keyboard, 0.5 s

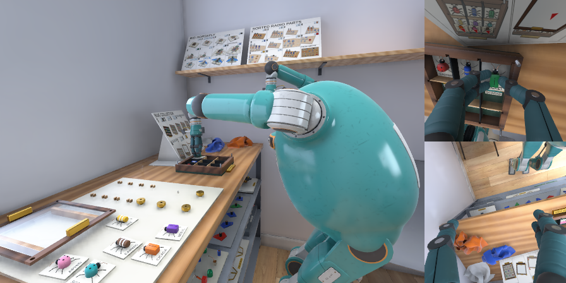R 323 54 1183, 0 100 0, -52 0 -86, 126, tips 0 -75 146, 12 74 147, -12 74 147. L -80 247 1053, 4 99 -13, 30 11 95, 12, tips 0 13 145, 12 -15 147, -12 -16 146. Base. Camera 299, -1 17 98, 100 3 0

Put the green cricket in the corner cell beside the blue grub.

L> d1 f10 s2 i3 j1 x12
